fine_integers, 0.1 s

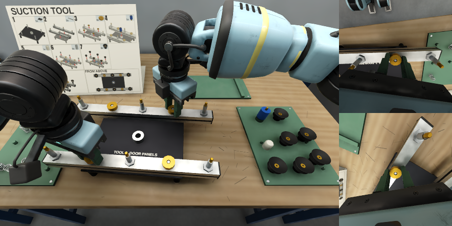R 505 -11 940, 1 0 -100, -78 -63 0, 29. L 358 182 940, 0 0 -100, 33 94 0, 29. Base. Head 0 50. Camera 200 0 1282, 65 0 -76, 0 -100 0
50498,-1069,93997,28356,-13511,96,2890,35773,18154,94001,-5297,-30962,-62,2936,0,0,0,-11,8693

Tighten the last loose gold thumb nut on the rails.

50500,-1015,94016,28369,-13510,91,0,35804,18130,93997,-6120,-30810,-59,0,1,-2,0,-10,8697
